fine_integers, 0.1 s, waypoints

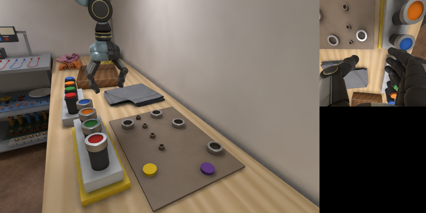R 561 -264 1009, -1 2 -100, -53 85 2, 78, tips 0 -52 176, 30 50 178, 0 50 178, -30 50 178. Camera -123 -554 1279, 88 9 -46, 11 -99 2
56135,-26372,100911,8589,-30203,-326,7827,0,-5203,17609,3034,4990,17807,0,4954,17848,-3034,4976,17814

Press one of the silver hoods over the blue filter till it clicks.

55347,-32152,96256,8489,-30049,-748,7906,0,-5185,17610,3034,5029,17809,0,5083,17850,-3034,5015,17817
